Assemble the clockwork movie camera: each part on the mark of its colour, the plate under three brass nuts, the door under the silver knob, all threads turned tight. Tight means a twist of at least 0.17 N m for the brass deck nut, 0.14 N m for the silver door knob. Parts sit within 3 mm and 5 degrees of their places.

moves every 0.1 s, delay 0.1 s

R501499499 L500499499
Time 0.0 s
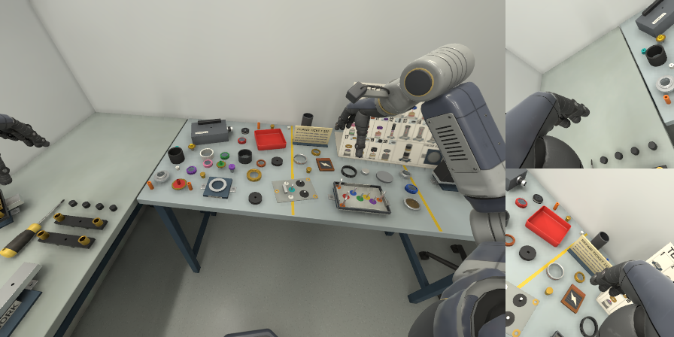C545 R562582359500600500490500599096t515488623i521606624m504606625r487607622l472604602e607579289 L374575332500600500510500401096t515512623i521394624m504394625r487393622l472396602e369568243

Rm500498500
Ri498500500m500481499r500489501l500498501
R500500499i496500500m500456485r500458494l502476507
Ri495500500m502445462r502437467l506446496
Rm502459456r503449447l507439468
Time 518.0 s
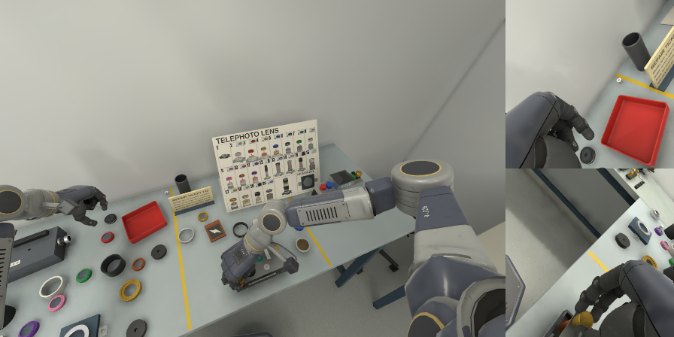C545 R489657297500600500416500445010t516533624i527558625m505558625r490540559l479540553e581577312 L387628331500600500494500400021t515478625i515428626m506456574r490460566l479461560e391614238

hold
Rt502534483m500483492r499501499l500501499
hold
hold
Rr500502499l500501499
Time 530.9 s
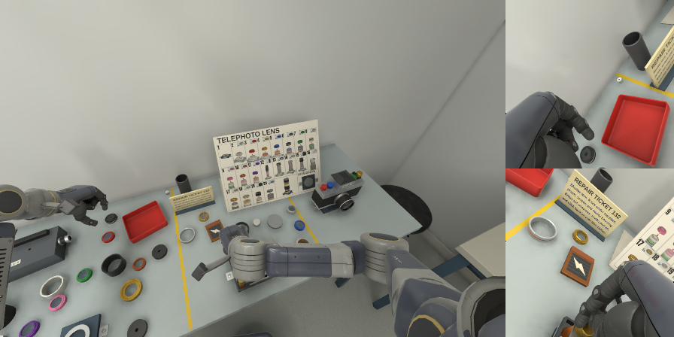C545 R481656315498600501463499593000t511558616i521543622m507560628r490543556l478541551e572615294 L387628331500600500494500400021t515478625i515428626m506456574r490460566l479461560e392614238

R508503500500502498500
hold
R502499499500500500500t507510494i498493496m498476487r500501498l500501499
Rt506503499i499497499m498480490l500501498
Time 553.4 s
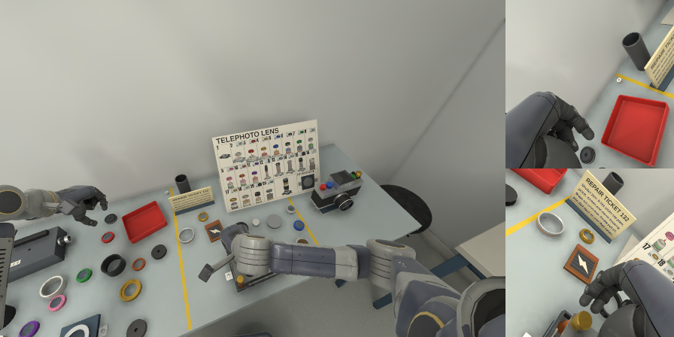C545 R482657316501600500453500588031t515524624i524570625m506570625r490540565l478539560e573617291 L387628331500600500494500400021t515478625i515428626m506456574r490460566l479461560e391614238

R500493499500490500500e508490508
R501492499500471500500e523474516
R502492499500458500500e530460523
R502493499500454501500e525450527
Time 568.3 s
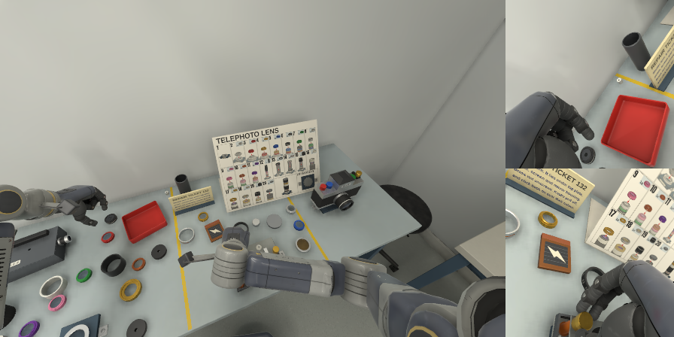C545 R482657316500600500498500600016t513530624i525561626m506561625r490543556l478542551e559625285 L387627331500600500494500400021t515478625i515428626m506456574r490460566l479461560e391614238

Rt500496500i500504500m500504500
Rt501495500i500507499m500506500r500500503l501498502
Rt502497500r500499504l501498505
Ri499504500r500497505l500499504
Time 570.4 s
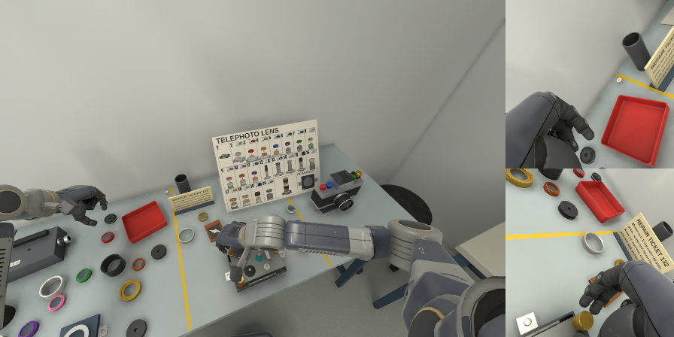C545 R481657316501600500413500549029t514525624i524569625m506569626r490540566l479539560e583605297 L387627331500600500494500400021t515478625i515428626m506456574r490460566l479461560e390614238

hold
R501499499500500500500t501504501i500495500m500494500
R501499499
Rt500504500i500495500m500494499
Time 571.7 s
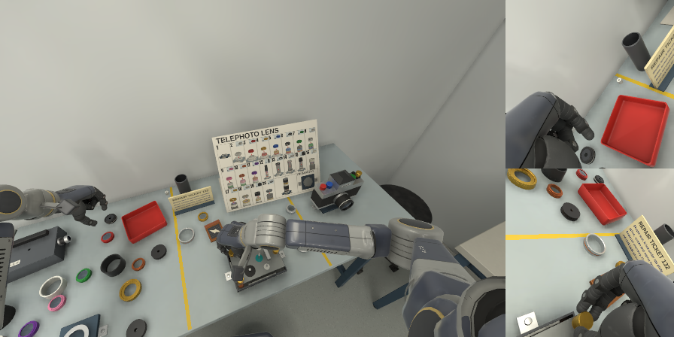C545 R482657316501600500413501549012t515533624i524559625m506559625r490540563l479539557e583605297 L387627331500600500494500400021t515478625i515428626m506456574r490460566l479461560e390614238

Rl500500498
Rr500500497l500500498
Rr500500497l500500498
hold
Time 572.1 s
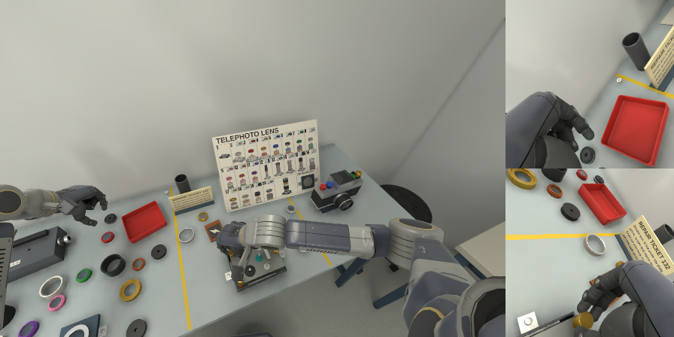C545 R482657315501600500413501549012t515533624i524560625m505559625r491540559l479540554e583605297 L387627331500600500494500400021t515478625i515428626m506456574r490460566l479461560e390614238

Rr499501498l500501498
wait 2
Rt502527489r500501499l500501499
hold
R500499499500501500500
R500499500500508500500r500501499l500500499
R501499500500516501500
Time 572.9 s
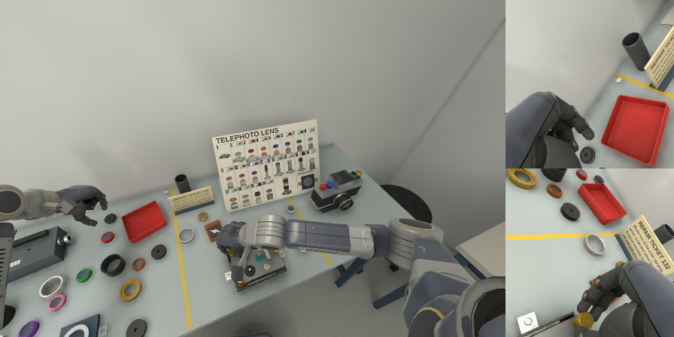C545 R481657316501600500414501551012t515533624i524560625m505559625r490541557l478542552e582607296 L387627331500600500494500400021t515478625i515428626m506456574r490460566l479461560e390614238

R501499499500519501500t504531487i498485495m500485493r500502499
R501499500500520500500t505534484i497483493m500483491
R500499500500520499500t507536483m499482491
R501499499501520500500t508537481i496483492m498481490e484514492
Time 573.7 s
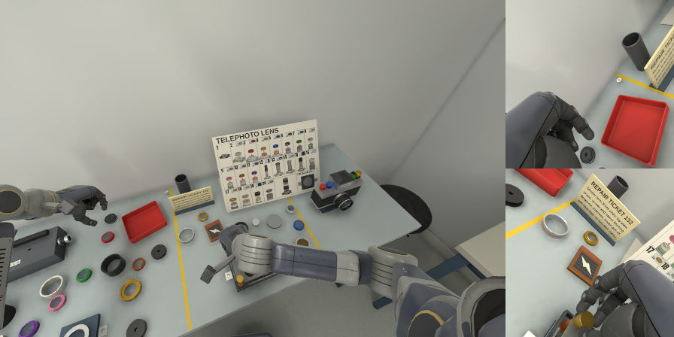C545 R481657316500600500452500588007t510535623i524559625m501555624r490543556l478541551e572620287 L387627331500600500494500400021t515478625i515428626m506456574r490460566l479461560e390614239

hold
Rm500489494
R498499497500500500500
R496499497500506500500
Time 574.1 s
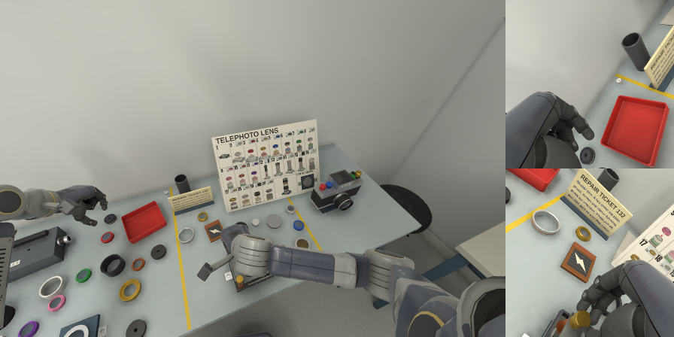C545 R482657316500600500456500590008t512534624i524561625m506554623r490543556l478541551e571620287 L387627331500600500494500400021t515478625i515428626m506456574r490460566l479461560e390614238

R495499497500512500500
R496499497500514500500t511536482i496478490m500490495
R496499497500514501500
R496499497500509501500t514536481
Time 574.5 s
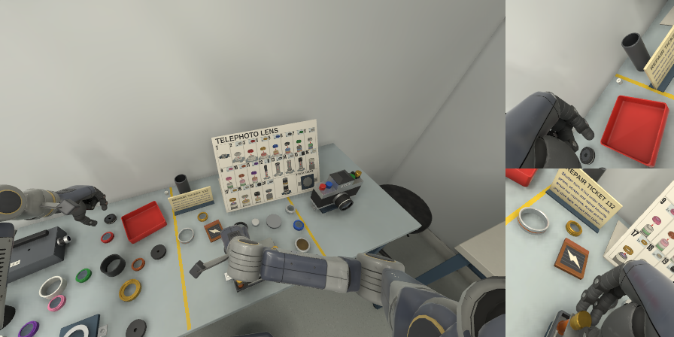C545 R482658316501600500473500596005t509535623i530556624m505554624r490543556l478541551e564624284 L386627331500600500494500400021t515478625i515428626m506456574r490460566l479461560e390614238

hold
R496498497500499500500t516535482i490482491m500488494
hold
R496499498t517535481i492479489m500487493
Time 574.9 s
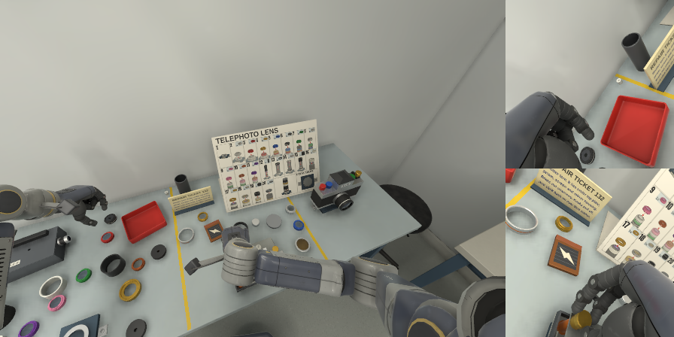C545 R482657316501600500479500598007t509535623i524560625m505555624r490543556l478541551e563624284 L387627331500600500494500400021t515478625i515428626m506456574r490460566l479461560e390614238

R499499498500500500500t517536481i501478491m500490495
R498499498i503479491m500495497
Ri501477490m500502502
Ri501476489m500504503
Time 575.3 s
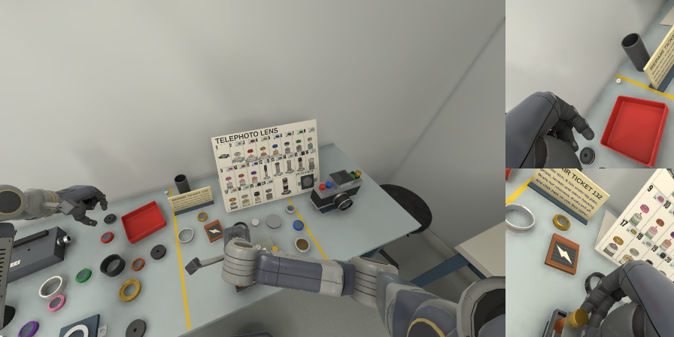C545 R482657316501600501480500598003t513536623i518561625m505546620r490543556l478541551e564624284 L386627331500600500494500400021t515478625i515428626m506456574r490460566l479461560e390614238

Rt511531485i502477490
Rt504513496i504491497m500501500
Rt499499500i501501500m500500499
Rt500497500i501503500m500502499
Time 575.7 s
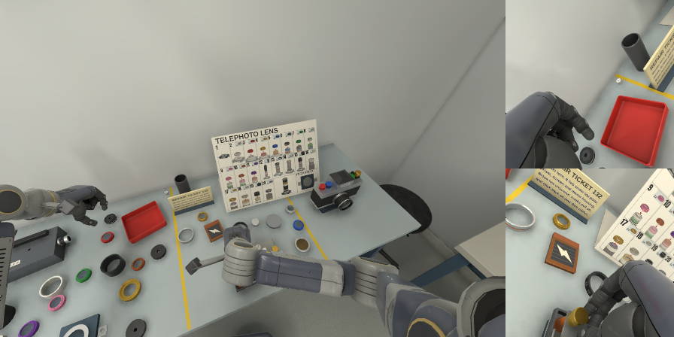C545 R483658316502600500480500598003t513536623i516561625m505547620r490543556l478541551e563624284 L386627331500600500494500400021t515478625i515428626m506456574r490460566l479461560e390614239

Rt500497500i500503500m500503500
Rt502497500i500504501m500505501
Rt503492500i502508501m501518505r500498504l500499503
Rt504492500i504505500m501523506
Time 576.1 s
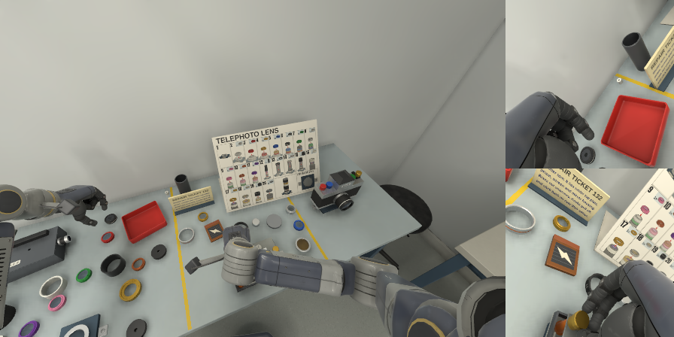C545 R482657316501600501480500598010t511531624i517564625m505547618r490543556l478541551e564624284 L387627331500600500494500400021t515478625i515428626m506456574r490460566l479461560e390614238

Rt503495501i503501500m502526507r500498507l501498506
Rt501499501i503499500m501512504r500500504
Ri503499500m500501501r500500504l500500503
Rt500502500m500495500l500500502
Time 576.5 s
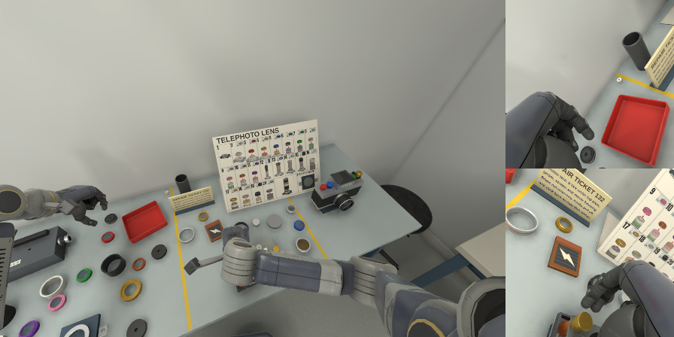C545 R482657316501600500479500598032t515524624i522569626m506573626r490541563l478539557e564624284 L387627331500600500494500400021t515478625i515428626m506456574r490460566l479461560e391614238

Rt500501500r500500502
hold
R501500499500499500500r500499501l501500501
R499499498500489501500r500499501
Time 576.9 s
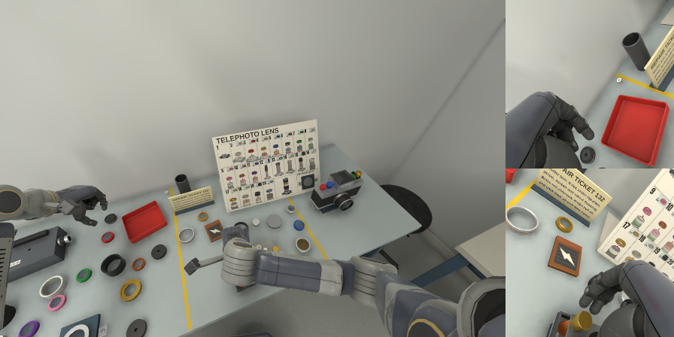C545 R482657316501600500479500598028t515525625i524568626m506568625r490541565l478539558e564624284 L387627331500600500494500400021t515478625i515428626m506456574r490460566l479461560e390614238

R496499498500478501500
R497499498500474500500r500500501l500500501
R500499498500473500500e523483513
R501499499500473501500
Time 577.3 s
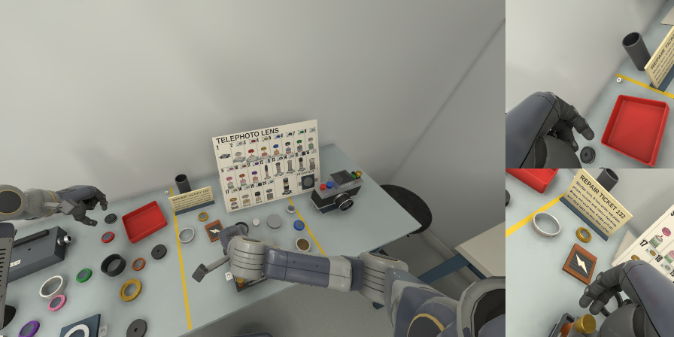C545 R480657315501600500454500589028t515525625i524568626m506568625r490540566l479539559e570621286 L387627331500600500494500400021t515478625i515428626m506456574r490460566l479461560e390614238

R501500500499473501500
R501500499499473500500
R501499499500473500500
R501499499500482500500e509478515
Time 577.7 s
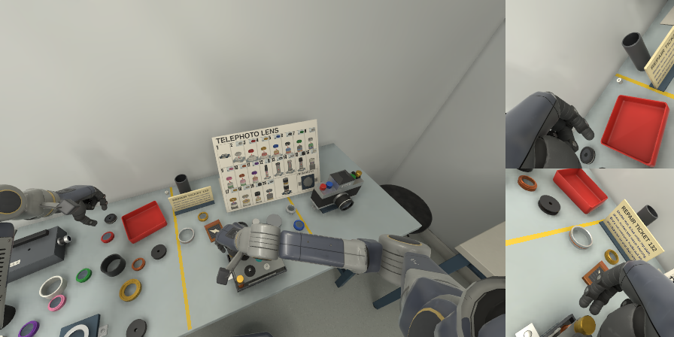C545 R480657315501600500422500562028t515525625i524568626m506568625r490540566l479539560e579612293 L387627331500600500494500400021t515478625i515428626m506456574r490460566l479461560e390614238

hold
R501500499500499500500
hold
Rt500503500i500497500m500497500
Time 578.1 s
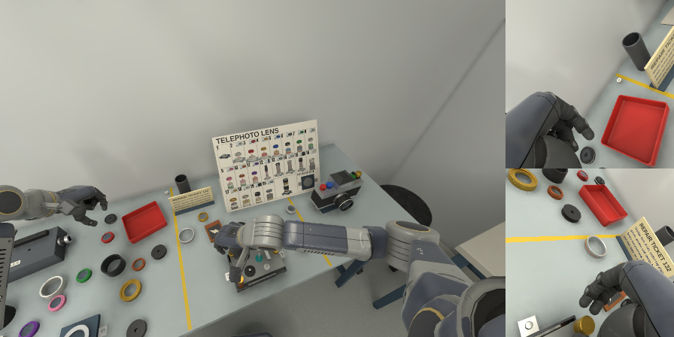C545 R480658315501600500413501549028t515525625i524568626m506568625r490540566l479539560e582607296 L387628331500600500494500400021t515478625i515428626m506456574r490460566l479461560e391614238

R502499500t500506500i500494500m500495500
R504499501m500495500
R504499501t500502500i500494500m500495500
Rt499499500i500494500m500495500
R501500499i500494500m500494500
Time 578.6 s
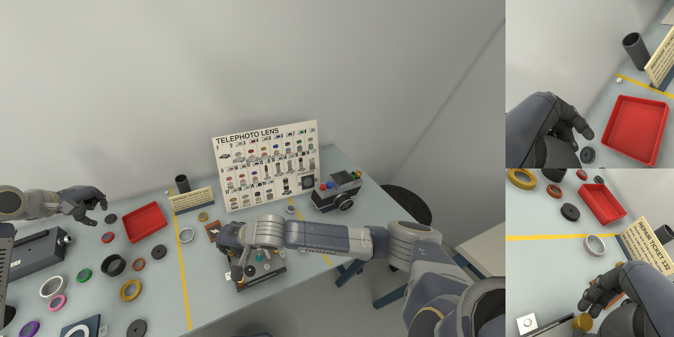C545 R481657316501600500413501549018t516529625i524562626m506563626r490540566l479539560e582606296 L387628331500600500494500400021t515478625i515428626m506456574r490460566l479461560e390614238

Ri500499500m500494500
Rt501513497i499493498m500495498r500500499l500500499
Rt503527490i497487494m499489493r500500497l500500497
Rt504535485i497483492m499485490l501500497
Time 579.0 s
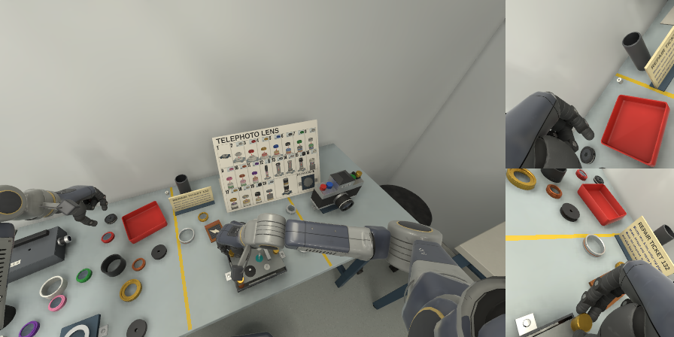C545 R481658316501600500413501549013t515530624i524558626m507558625r490540565l478539559e583606296 L387628331500600500494500400021t515478625i515428626m506456574r490460566l479461560e391614238

Rt503527489i497486494m499488493r500500497
Rt503526490r500500497l501501497
hold
Rr500500497
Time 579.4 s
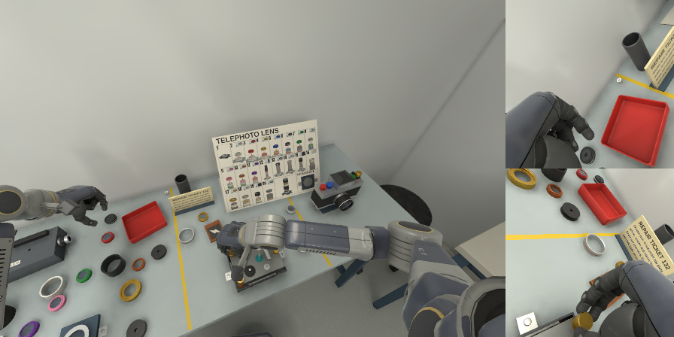C545 R481658316501600500413501549012t515531624i524558625m506559625r491540561l479540555e583606296 L387628331500600500494500400021t515478625i515428626m506456574r490460566l479461560e391614238

Rr500500497l500500498
hold
Rm499488494r499501497l500500498
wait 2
Rr500501499l500501499
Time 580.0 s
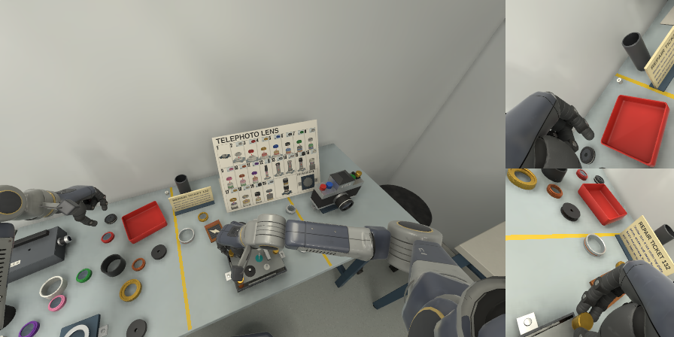C545 R481658316501600500413501549012t515531624i524558625m506559625r490541557l479540552e583606296 L387628331500600500494500400021t515478625i515428626m506456574r490460566l479461560e391614238

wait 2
Rt503526490r500501499l500501499
R501499499500505500500
R501499499500512501500
R501499500500516501500
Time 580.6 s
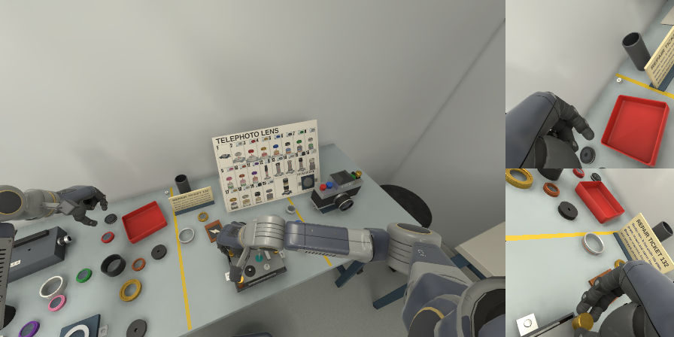C545 R481658315500600500417500556012t514531624i524558625m506559625r490542556l478542551e582609294 L387628331500600500494500400021t515478625i515428626m506456574r490460566l479461560e391614238

R501499500500517500500
R501499500501516500500t505528489i497485494m500486494
R501499500501516500500t507531487i497483493m500485493e489512493
R502499500500516499500t508535484i496482492m499483491
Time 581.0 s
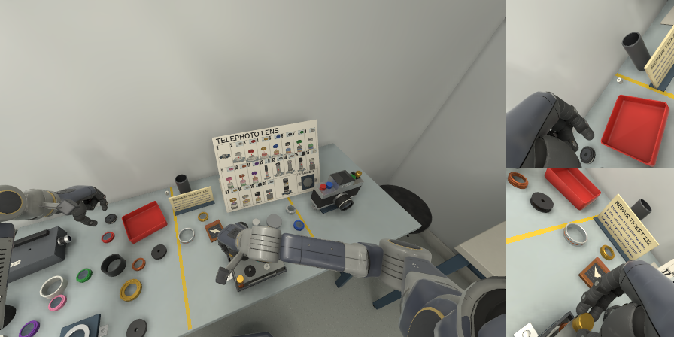C545 R481658316500600500434500575011t511532624i524557625m507559625r490542556l478542551e578616289 L387628331500600500494500400021t515478625i515428626m506456574r490460566l479461560e391614238

R502499500500515500500t510536483i496482492m498482490
R502499500500511500500
Ri496482491m503485492
Ri494481491m504489495
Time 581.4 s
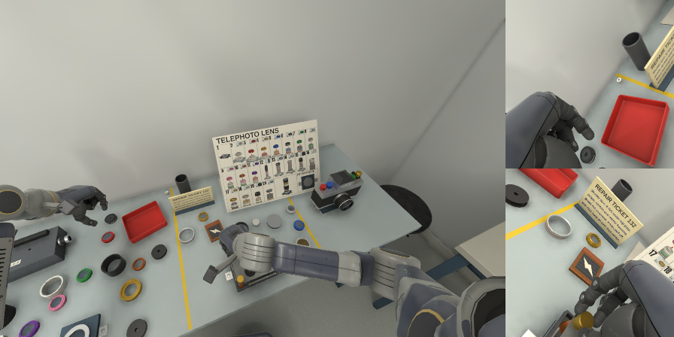C545 R482658316500600500446500584006t511534623i526558625m501553622r490542556l478542551e574619287 L387627331500600500494500400021t515478625i515428626m506456574r490460566l479461560e390614239

Ri494478489m504490495
Rt509529487i497479491m503491496
Rt502513496i497491497m500497498
Rt498500500i499501500m498500500
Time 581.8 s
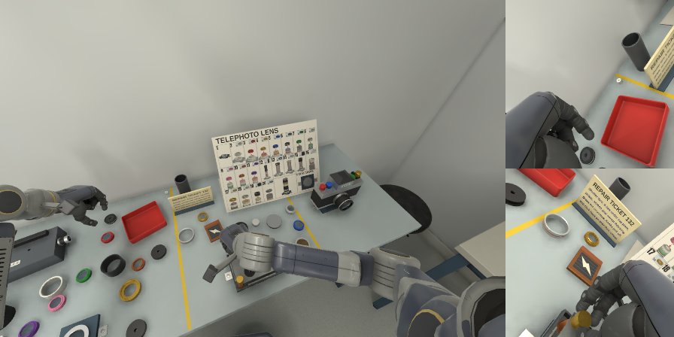C545 R482658316500600500447500585009t513533624i526560626m504554623r490542556l478542551e574619287 L387627331500600500494500400021t515478625i515428626m506456574r490460566l479461560e390614238

Rt498499500i498502500m498502500
Rt499498500i499504500m499503500
Rt500498499i499504500m499504500
Rt502494500i499507500m500510501r500500503l500499503
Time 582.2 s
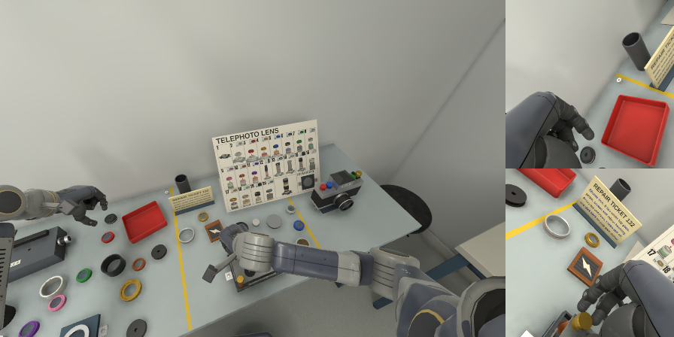C545 R482657316500600500446500584015t511530624i524563626m502556623r490542556l478542551e574619287 L387627331500600500494500400021t515478625i515428626m506456574r490460566l479461560e390614238

Rt503494500i500505500m502512501r500499504
Rt503496500m503508501r500498507l501498506
Rl500499503
Rt501501501m502501501r500500504l500500503
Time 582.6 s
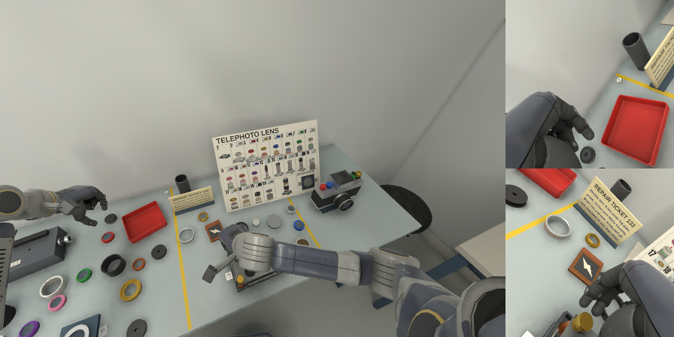C545 R481657316500600500446500584029t514524624i524569626m504568625r490541562l478540556e574619287 L387628331500600500494500400021t515478625i515428626m506456574r490460566l479461560e391614238

Rt501501501r500500502l500500502
Rr500500502
Rm501500500
R501499499500499500500r500500502l501500501
R500499499500490500500
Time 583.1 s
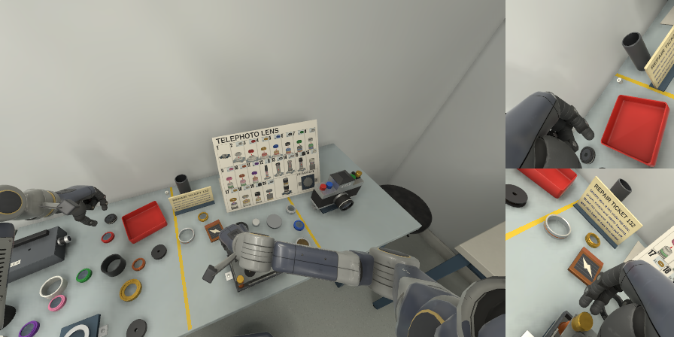C545 R482657316500600500446500584028t515525625i524569626m506568625r490541565l478540558e574619287 L387628331500600500494500400021t515478625i515428626m506456574r490460566l479461560e391614238

R500499500500479500500
R501500500500473500500l500499501e519476518
R501500499500471500500
R501499499500471501500
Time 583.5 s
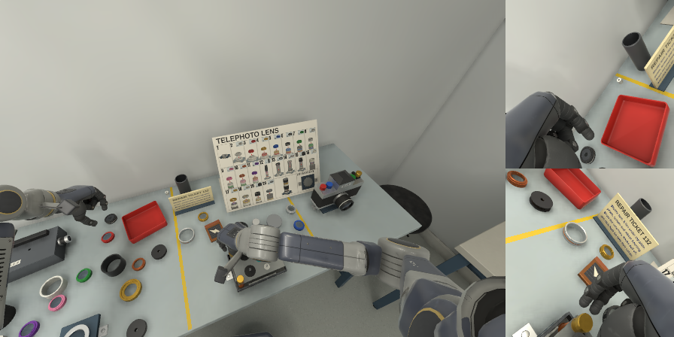C545 R481657316501600500422501562028t515525625i524569626m506568625r490541566l479539559e581610294 L387627331500600500494500400021t515478625i515428626m506456574r490460566l479461560e390614238

R501499499500472501500
R501499499500481500500
hold
hold
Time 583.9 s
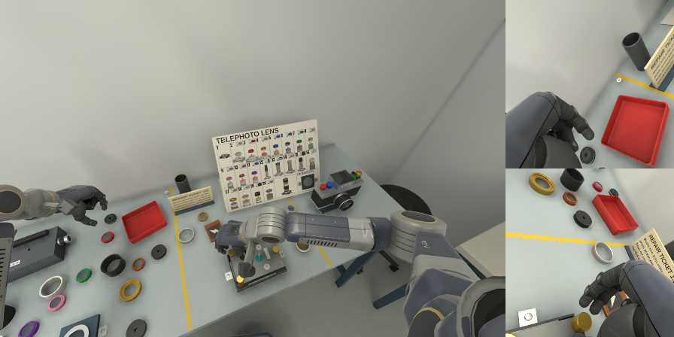C545 R481657316501600500406501533028t515525625i524569626m506568625r490541566l479539559e583601300 L387627331500600500494500400021t515478625i515428626m506456574r490460566l479461560e390614238

hold
R501500499
Rt500506500i500493500m500495500
R502500499
Rt500506500i500493500m500495500
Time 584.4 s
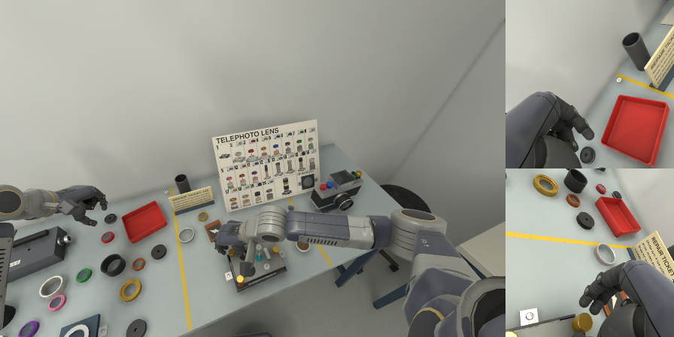C545 R481657316501600500406501533023t515528625i524565626m506566625r490541566l479539559e584601300 L387627331500600500494500400021t515478625i515428626m506456574r490460566l479461560e390614238

Rt500500499i500493500m500495500
Ri500493499m500495500
Ri500498499m500495500
Rt500504499i499495498m500498499
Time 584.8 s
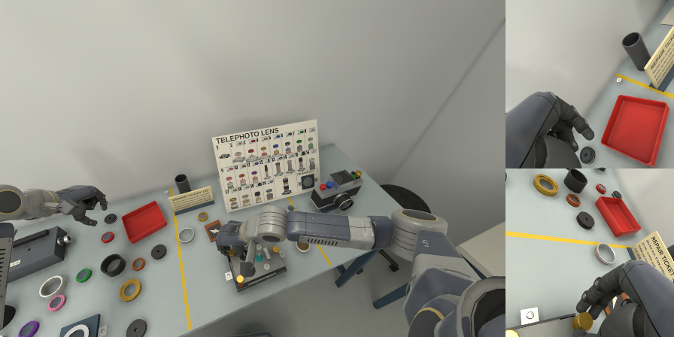C545 R481657316501600500406501533016t515529624i524559626m506560626r490541566l479539559e584601300 L387627331500600500494500400021t515478625i515428626m506456574r490460566l479461560e390614238

R502500499t502520494i498489496m499493496r500500498l500500498
Rt503529489i497484494m499489493r500500497l501500497e501496502
Rt503527490m499488494
Rr500500497l501501497
